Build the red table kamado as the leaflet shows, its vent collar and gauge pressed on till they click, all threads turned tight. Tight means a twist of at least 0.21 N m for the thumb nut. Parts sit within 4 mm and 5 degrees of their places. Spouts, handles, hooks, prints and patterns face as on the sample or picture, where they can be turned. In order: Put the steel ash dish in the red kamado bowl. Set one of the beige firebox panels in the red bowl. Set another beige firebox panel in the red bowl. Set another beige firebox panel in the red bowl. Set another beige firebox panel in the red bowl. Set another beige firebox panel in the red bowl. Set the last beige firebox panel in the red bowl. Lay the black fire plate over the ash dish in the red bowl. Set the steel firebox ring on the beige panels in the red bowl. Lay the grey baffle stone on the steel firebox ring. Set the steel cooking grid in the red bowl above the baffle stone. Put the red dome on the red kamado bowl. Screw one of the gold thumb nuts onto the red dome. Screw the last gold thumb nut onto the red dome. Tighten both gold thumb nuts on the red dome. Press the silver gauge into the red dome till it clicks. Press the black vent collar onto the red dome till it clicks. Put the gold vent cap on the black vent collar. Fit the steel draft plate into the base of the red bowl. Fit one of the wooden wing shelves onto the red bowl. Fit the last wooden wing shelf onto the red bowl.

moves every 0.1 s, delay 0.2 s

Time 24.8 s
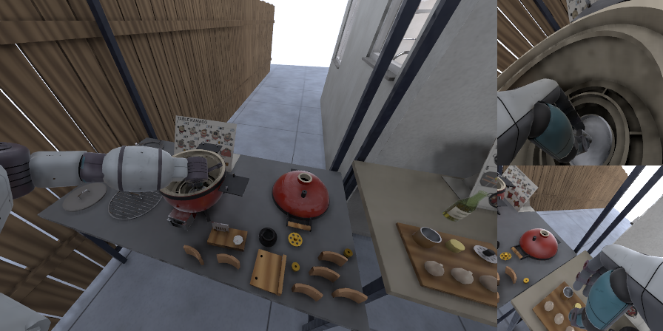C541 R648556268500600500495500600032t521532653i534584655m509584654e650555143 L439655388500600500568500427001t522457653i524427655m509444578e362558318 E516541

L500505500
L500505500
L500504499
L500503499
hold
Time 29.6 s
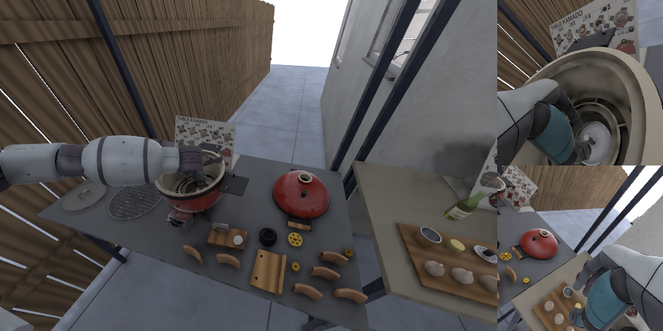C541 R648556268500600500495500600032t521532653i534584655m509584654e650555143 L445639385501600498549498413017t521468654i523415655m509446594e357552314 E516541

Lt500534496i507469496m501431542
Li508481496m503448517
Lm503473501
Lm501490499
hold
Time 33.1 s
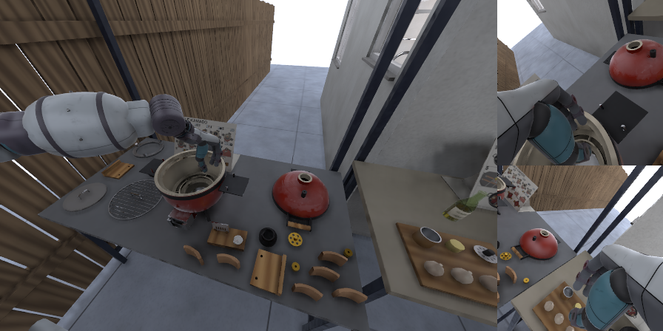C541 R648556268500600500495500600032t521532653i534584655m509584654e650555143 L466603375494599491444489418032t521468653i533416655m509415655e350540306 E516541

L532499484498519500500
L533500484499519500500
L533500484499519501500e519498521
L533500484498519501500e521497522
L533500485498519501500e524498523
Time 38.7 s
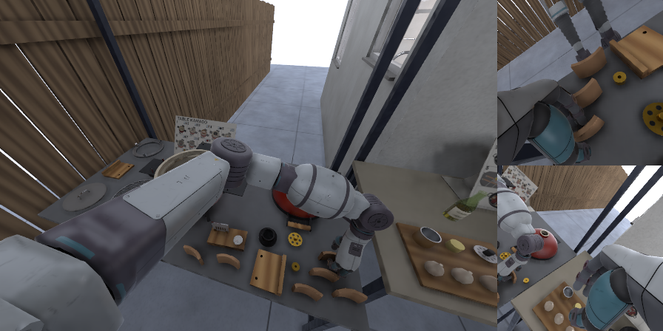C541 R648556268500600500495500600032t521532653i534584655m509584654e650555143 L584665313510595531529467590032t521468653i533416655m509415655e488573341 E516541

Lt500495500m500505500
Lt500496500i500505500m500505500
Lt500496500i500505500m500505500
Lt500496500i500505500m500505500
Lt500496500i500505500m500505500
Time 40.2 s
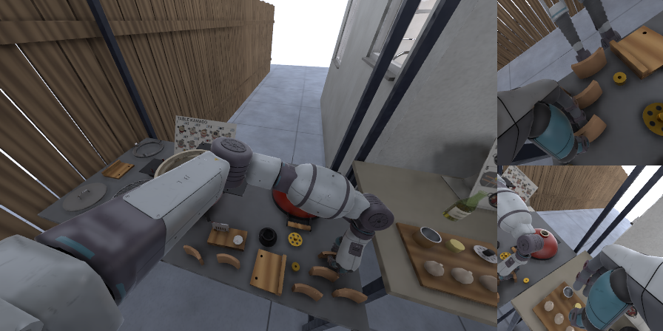C541 R648556268500600500495500600032t521532653i534584655m509584654e650555143 L584664313510595531529467590009t522456652i534427654m510427654e488572341 E516541

L491473506500499499500e487482509
L480468512500498499500
L469467519501497500500
L461472522500496500500
L458472524500496500500e454480514
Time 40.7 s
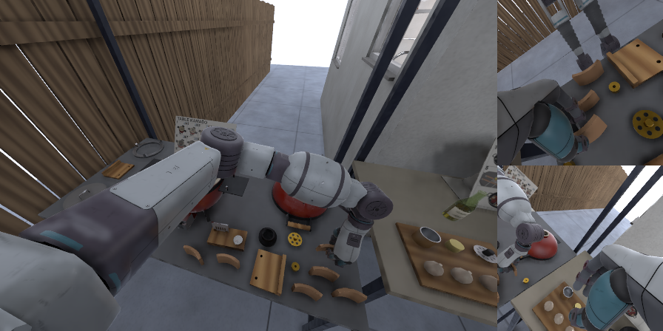C541 R648556268500600500495500600032t521532653i534584655m509584654e649555143 L578653316510594532527467590009t522456652i534426655m510427655e482566345 E516541

L458473524501495501500e455478512
L459473524501495501500e455479509
L459474524501496500500e454481507
L459472524501496500500e454480504
L458473524501496501500e455481501
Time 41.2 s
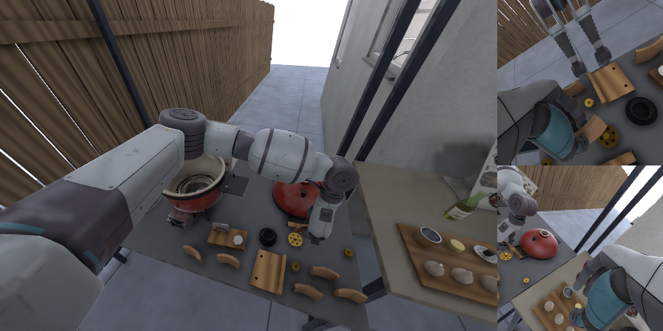C541 R648556268500600500495500600032t521532653i534584655m509584654e649555143 L556638329508594534520465592009t522456652i534426655m510427655e457556352 E516541

L459472525501496501500e456481499
L459474524500495501500e456483498
L459474524500495501500e457483496
L459473524501496501500e458483493
L459472524501496500500t501487496i498509497m499508496e458483491
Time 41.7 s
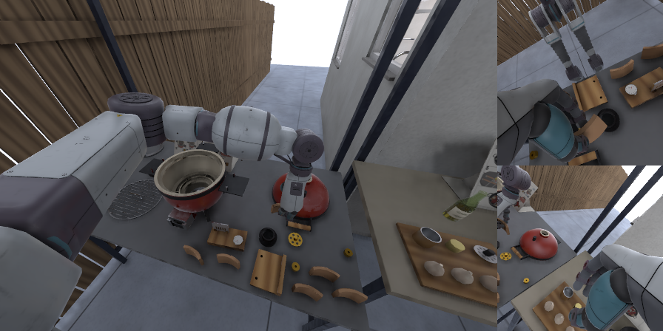C541 R648556268500600500495500600032t521532653i534584655m509584654e650555143 L534623343505593536512464592009t522456652i534426655m510427655e432545353 E516541

L459473524501495500500e460485490
L459474523501495501500e462486489
L459473524501496501500e464485487
L459474524501496501500e465487486
L459474524501496501500e466488485
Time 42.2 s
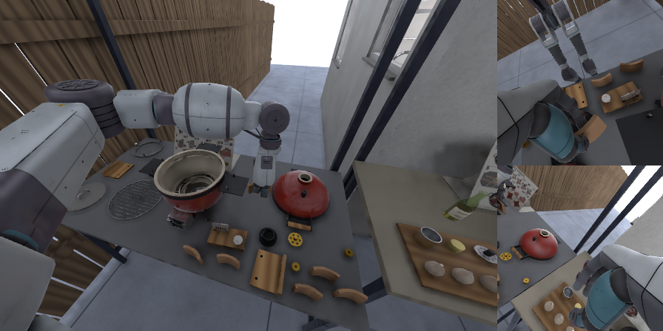C541 R648556268500600500495500600032t521532653i534584655m509584654e650555143 L511608356502592538505462592009t522456652i533426655m509427654e409537348 E516541

L458477524501496501500e467491484
L457479526502495501500e467493483
L455486526501495501500e469495483
L454490527501495501500e471497483
L454493527502495501500e472498482
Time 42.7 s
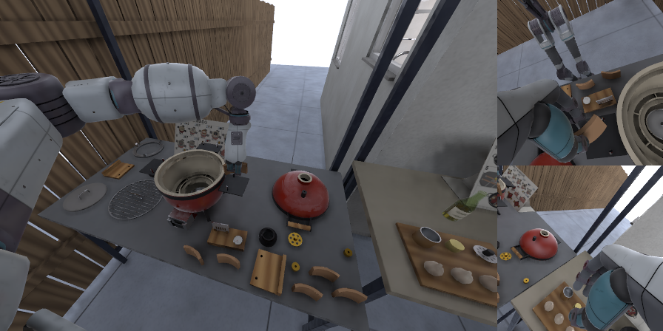C541 R648556268500600500495500600032t521532653i534584655m509584654e650555143 L488596371499592540498460592009t522456652i533426655m509427654e390532340 E516541

L453499527502495501500e475501483
L454505527501496501500e477503484
L454509527501496501500e481505486
L454512527502496501500e482505486
L455515526502495500500e484505487
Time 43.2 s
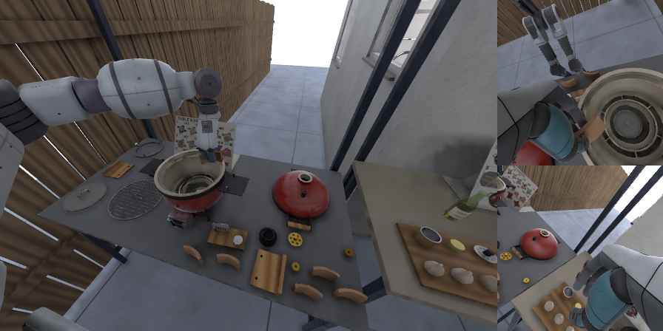C541 R648556268500600500495500600032t521532653i534584655m509584654e650555143 L463595386495591541490459591009t522456652i533426655m509427654e375532331 E516541

L457519525501496501500e488507490
L460522525501496501500e491508493
L470533523e496511497
L480542519501498501500e501514501
L491542515e505513504
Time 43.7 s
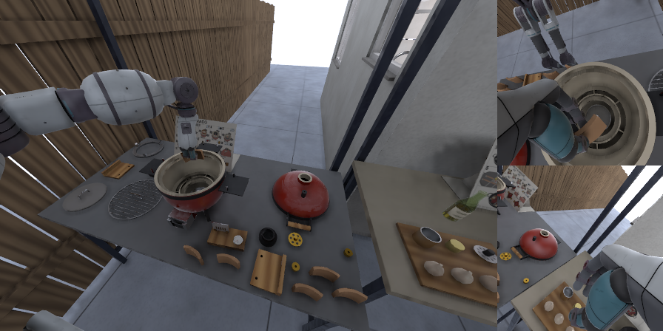C541 R648556268500600500495500600032t521532653i534584655m509584654e650554143 L440606400492590542483457589009t522456652i533426655m509427654e367535325 E516541

L497541509e506513505
L500538506e506512505
L501534504e506511504
L501527502e504509502
L500519502
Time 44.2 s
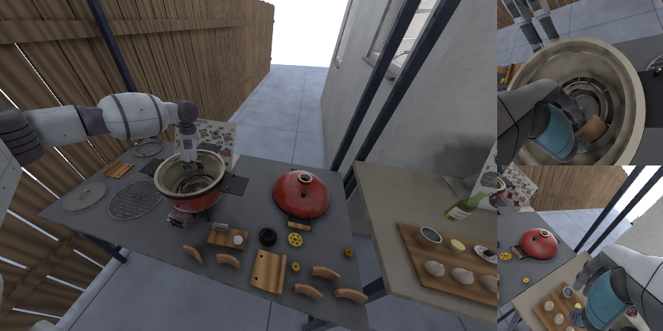C541 R648556268500600500495500600032t521532653i534584655m509584654e650555143 L435628407490590542483457589009t522456652i533426655m509427654e370542327 E516541

L500511500
hold
hold
hold
hold
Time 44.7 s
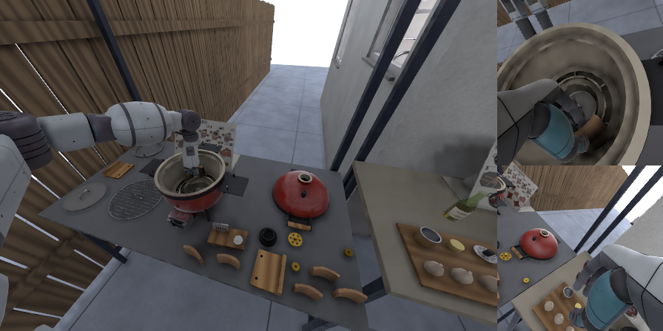C541 R648556268500600500495500600032t521532653i534584655m509584654e650555143 L435636408490590542483456588009t522456652i533426655m509427654e372546328 E516541

hold
L501500500499501500500
L501501500497501500500
L501503501495501500500
L501504501496501501500
L501505501
L500505500
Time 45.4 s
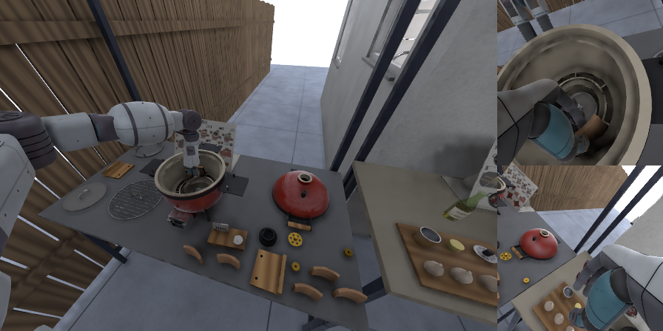C541 R648556268500600500495500600032t521532653i534584655m509584654e650555143 L436636408491592539484460590009t522456652i533426655m509427654e374547330 E516541

L500505500
L500505500
L500505501501500500500
L499505502502500500500
L499504503503500501500
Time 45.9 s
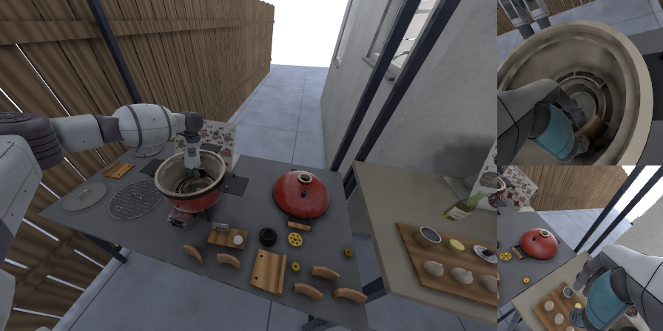C541 R648556268500600500495500600032t521532653i534584655m509584654e650555143 L436639408490592538485461591009t522456652i533426655m509427654e375548331 E516541

L499503503503500501500
L500502503503500501500
hold
hold
hold
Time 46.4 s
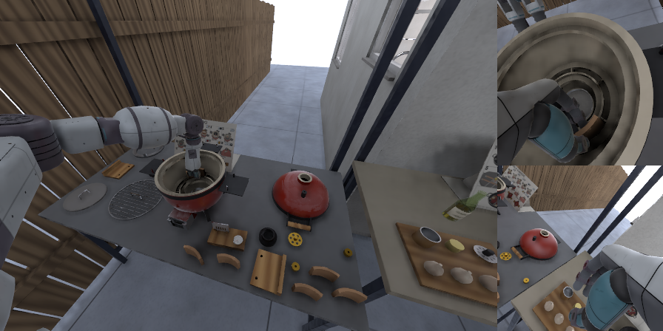C541 R648556268500600500495500600032t521532653i534584655m509584654e650555143 L436641410489590542485457589009t522457653i533427654m509427654e375549331 E516541

L500500500
hold
hold
hold
L500500500
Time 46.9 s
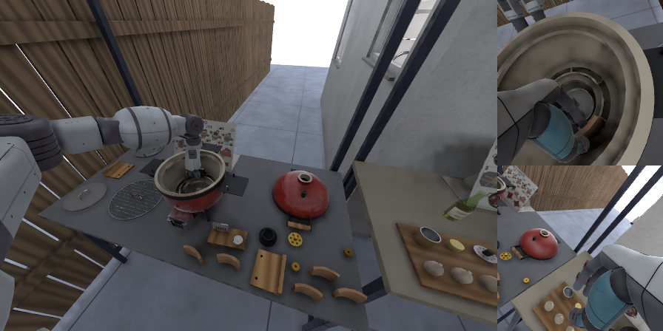C541 R648556268500600500495500600032t521532653i534584655m509584654e650555143 L436641409489590542485457589009t522457653i533427654m509428654e375549330 E516541

hold
hold
hold
L500500501500500500500t501490497i500506498m499505498
L500501502t500497499i500502499m500501499
Lt500501500i500499500m500499500
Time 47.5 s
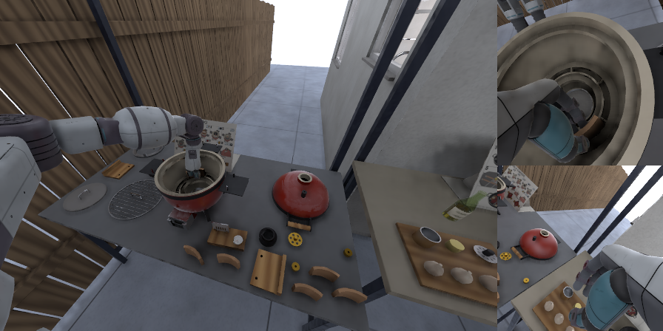C541 R648556268500600500495500600032t521532653i534584655m509584654e650555143 L436641409489590542485457589009t522457653i533427654m509428654e374549330 E516541

L500501501
L500501501i500499500m500499500
Lt500500499i500499500m500499500
Lt500503500i500496500m500496500
Li499496500m500496500
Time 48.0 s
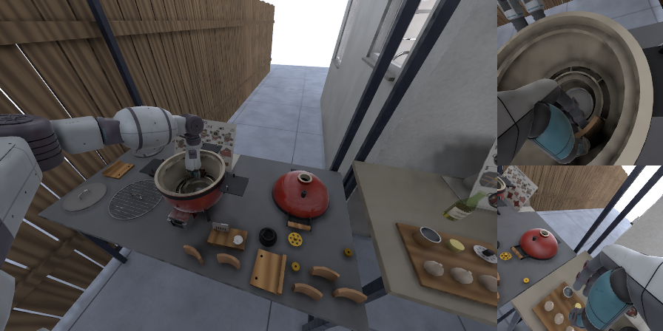C541 R648556268500600500495500600032t521532653i534584655m509584654e650555143 L435641410489590542485457589013t522460653i533425654m509426654e375549331 E516541

hold
Lt500501500i500499500m500499500
hold
hold
hold
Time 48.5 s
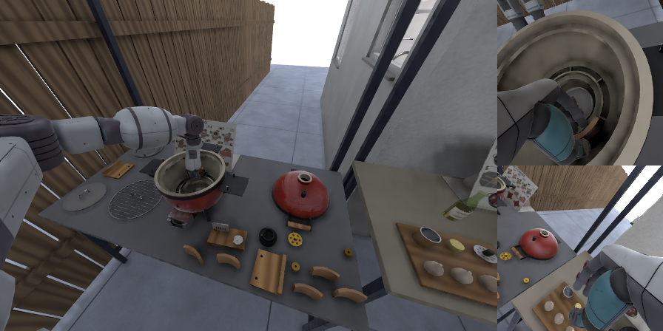C541 R648556268500600500495500600032t521532653i534584655m509584654e650555143 L435641410489590542485457589020t522462653i533421654m509422654e375549331 E516541

hold
L500498500
L500491499
L501482498
L502471493
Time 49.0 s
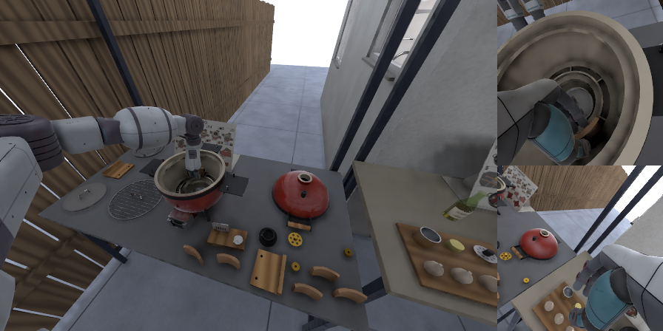C541 R648556268500600500495500600032t521532653i534584655m509584654e650555143 L435641410489590542485457589020t521463653i533421654m509422654e375549331 E516541

L505465486t500502500i500498500m500497500
L514465477499502500500t500505500i500495500m500494500e491485494
L524467472499503499500t500505500
L530470469499503499500m500497501
L532472468498504500500
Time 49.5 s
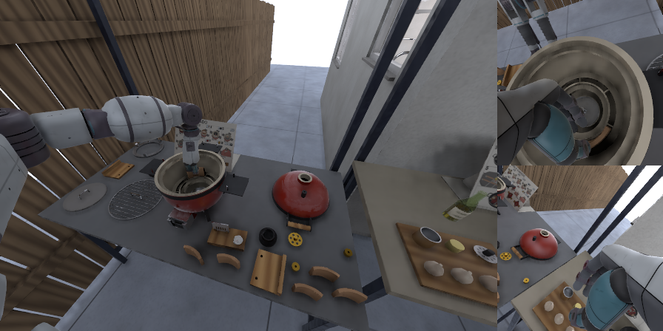C541 R648556268500600500495500600032t521532653i534584655m509584654e650555143 L439626404490590542486457589025t521465653i533419654m509419654e371543328 E516541

L533473468498504500500i501499500e504490503
L533475468498504499500e505489504
L534477467498505499500
L535481466498505500500
L537484466499504500500
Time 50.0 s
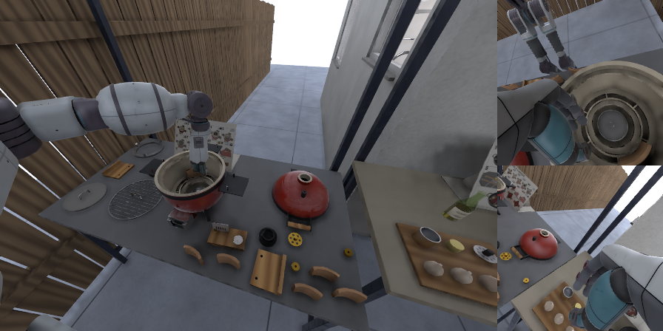C541 R648556268500600500495500600032t521532653i534584655m509584654e650555143 L455610386494591542492458590031t521468653i534416654m509416655e370538328 E516541

L538490464498504499500e515495511
L538497463498505499500e516496512
L538502463498505499500e520499514
L537509464498505499500e522504515
L537512465498505499500e525505516
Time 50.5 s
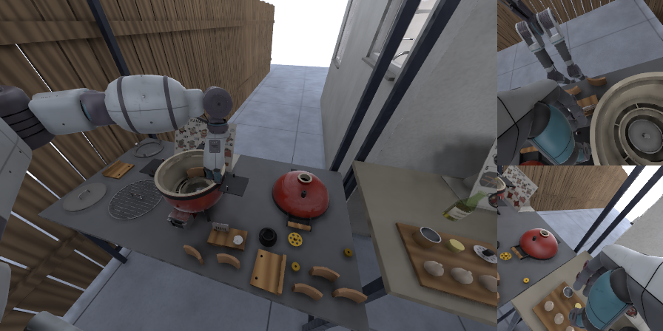C541 R648556268500600500495500600032t521532653i534584655m509584654e650555143 L475603367498591541500459591031t521468653i534416654m509416655e377535333 E516541

L536518465498504499500e527508516
L535520466499504499500e530510516
L535521466499505499500e531511516
L534523466498505500500e533513516
L534522467498504499500e535514514
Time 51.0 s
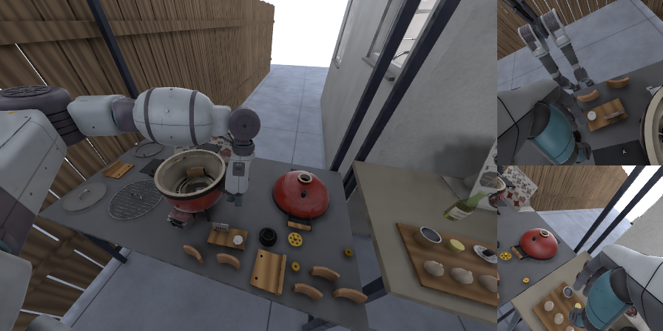C541 R648556268500600500495500600032t521532653i534584655m509584654e650555143 L494611347501592539508461592031t521468653i534416654m509416655e391538341 E516541

L534522467499504499500e536516513
L534522466499504499500e539515513
L534522466498505499500e541516512
L535522467498505499500e542517510
L534522467499504499500e544518508
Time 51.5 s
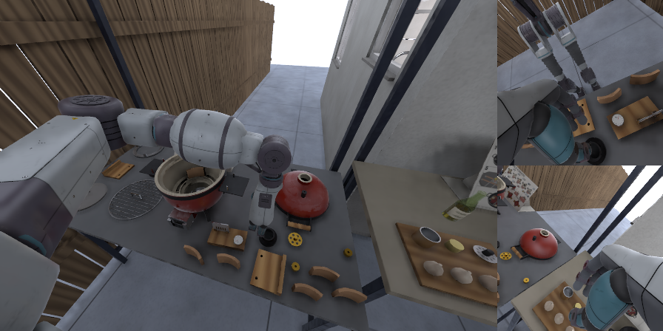C541 R648556268500600500495500600032t521532653i534584655m509584654e650555143 L513623328504593537515463592031t521468653i534416654m509416655e411546349 E516541

L534522467499504499500e545518506
L534522466499505499500e546519504
L534521466499505499500e547519501
L534522466498504500500e547521499
L534522467499504500500e547521496
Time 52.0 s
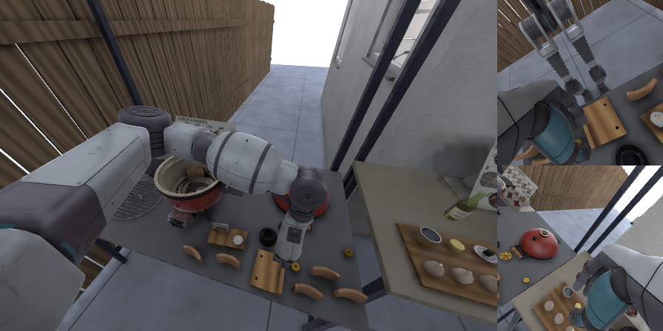C541 R648556268500600500495500600032t521532653i534584655m509584654e650555143 L531635309508594534523465591031t521468653i534416654m509416655e436555353 E516541

L534522467499504499500e545520494
L531519470499504499500
L526517473499504499500
L520512481499503499500
L513508487
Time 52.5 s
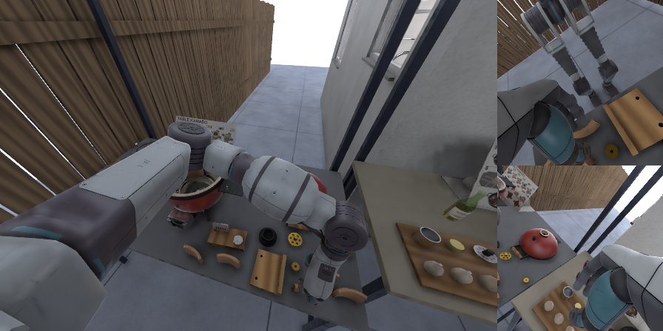C541 R648556268500600500495500600032t521532653i534584655m509584654e650555143 L549647291510594532530467590031t521468653i534416654m509416655e462566350 E516541

L506504494
hold
hold
hold
L496506502500501500500
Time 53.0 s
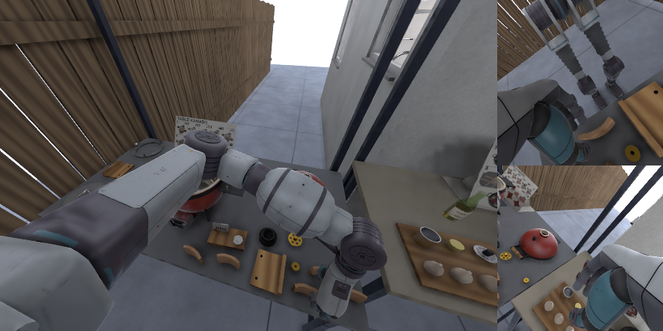C541 R648556268500600500495500600032t521532653i534584655m509584654e650555143 L556651285511595531532467589031t521468653i534416654m509416655e470570348 E516541

L493512504
L491517505
L491519505500501500500
L494519503
L498517501e499506499
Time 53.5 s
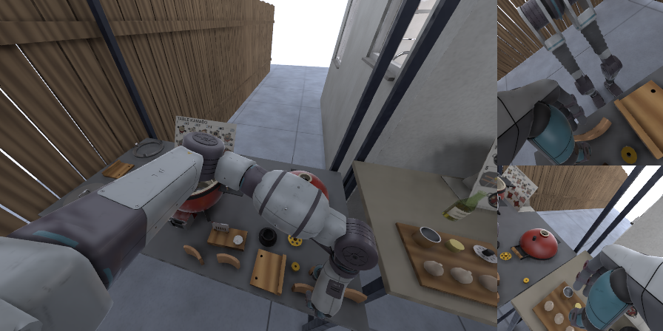C541 R648556268500600500495500600032t521532653i534584655m509584654e649555143 L553655286511595531532467589031t521468653i534416654m509416655e467572348 E516541

L499516500e501505498
L500513500
L500507500
hold
hold
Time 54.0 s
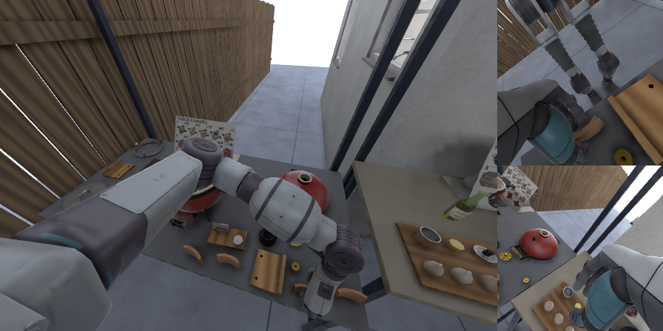C541 R648556268500600500495500600032t521532653i534584655m509584654e649555143 L552664287512595531533467589031t521468653i534416654m509416655e466576347 E516541

Lt500499500i500501500m500502500
Lt500496500i500504500m500505500
Lm500505500
Lt500496500i500504500m500505500
Lt500497500i500504500m500505500
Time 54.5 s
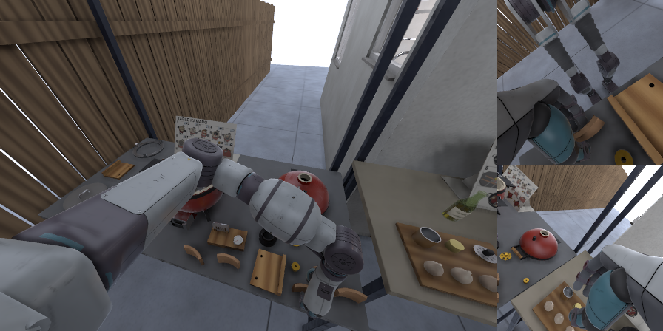C541 R648556268500600500495500600032t521532653i534584655m509584654e650555143 L552665287512595530533467589026t521466653i534418654m509419655e466577346 E516541

Lt500497500i500504500m500506500
Lt500497500i500505500m500506500
Lt500497500i500505500m500506499
Lt500496500i500505500m500500499
Lt500498499i499501499m500502499
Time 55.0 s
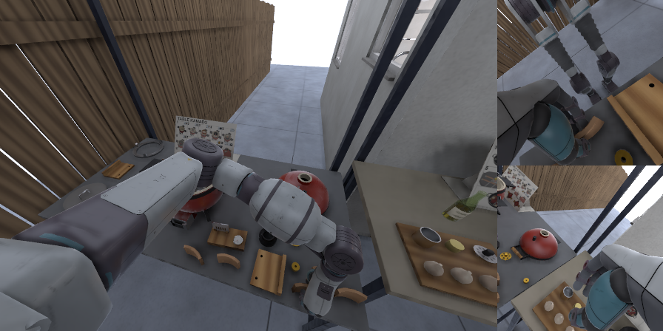C541 R648556268500600500495500600032t521532653i534584655m509584654e650555143 L552665287512595530533467589015t522461653i534424655m509427655e466576346 E516541

Lt501491497i499503498m499505498
Lt501485495i498506497m499508497
Lt501484495i499507498m499508497
Li499507498
Lt501486496
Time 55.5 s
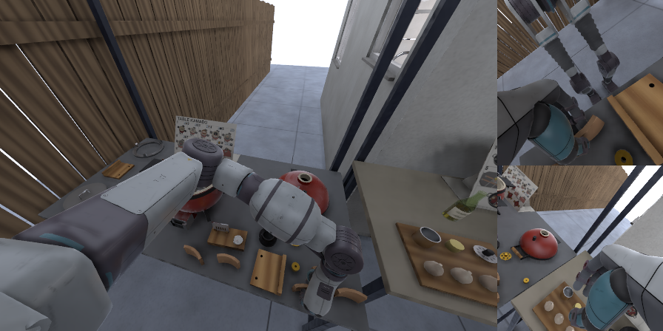C541 R648556268500600500495500600032t521532653i534584655m509584654e650555143 L552665287512595530533468589010t522458652i533426654m509429654e466576346 E516541

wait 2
L500492500
L499483501
L492474506500497500500i499508498m499510496
L482470510500494500500
L471470517501491500500
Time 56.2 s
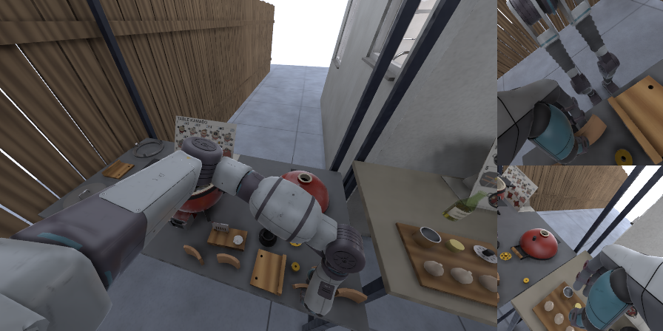C541 R648556268500600500495500600032t521532653i534584655m509584654e650555143 L551661287512595530533467589009t522457652i533426654m509429655e465575347 E516541

L464473521501489500500e453478509
L460476524501487500500e447478506
L460476524501487500500e445479502
L461476524501487500500e445480499
L461476523501487501500e446481496
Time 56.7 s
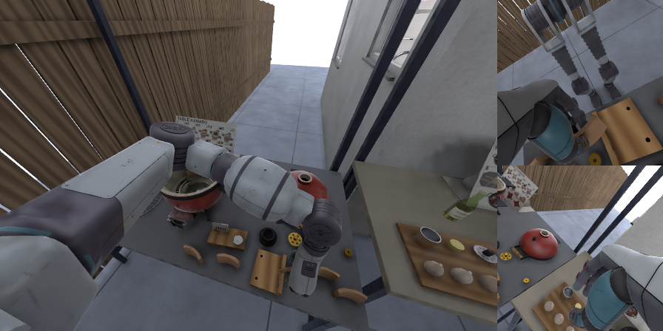C541 R648556268500600500495500600032t521532653i534584655m509584654e650555143 L536646297506594533517466592009t522457652i534427654m509430655e444564351 E516541

L460476523501487501500e446481493
L460475524501487501500e446481489
L461476524501487501500e447480487
L461476524501488501500e449480484
L461476523501488501500e450482481
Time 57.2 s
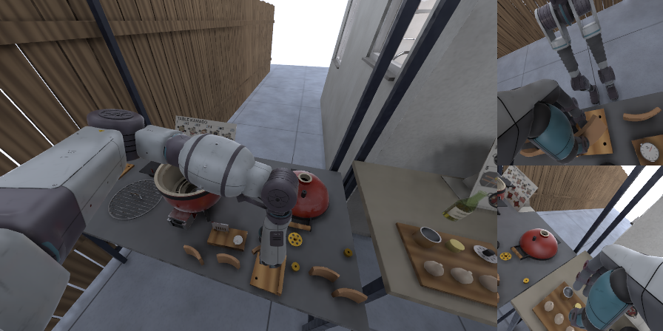C541 R648556268500600500495500600032t521532653i534584655m509584654e649555143 L514633310498593536494464593009t522457652i534427654m509430655e413554349 E516541

L461475523501487501500e451483478
L461476524501487501500e454483476
L460476524501487501500e456485473
L461475524501487501500e459486472
L461476524501487501500e461488471
